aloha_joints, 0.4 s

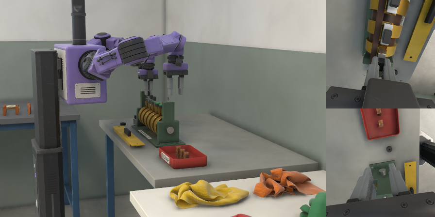R joints 153 75 40 127 -35 -112 -4, 387 -303 1082, 0 0 -100, -100 7 0, 34. L joints 113 48 70 118 -48 -97 2, 429 151 1016, 0 0 -100, -100 6 0, 12. Torso joints 780. Base. Camera -384 -2103 1356, 36 92 -17, 93 -37 0
[1.973, 0.839, 1.226, 2.062, -0.837, -1.694, 0.039, 0.12, 2.675, 1.305, 0.702, 2.208, -0.612, -1.956, -0.073, 0.36, 0.780, 0.000, 0.000, 0.000]

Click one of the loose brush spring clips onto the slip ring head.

[1.965, 0.837, 1.220, 2.064, -0.850, -1.683, 0.038, 0.00, 2.674, 1.303, 0.702, 2.207, -0.613, -1.954, -0.075, 0.37, 0.780, 0.000, 0.000, 0.000]
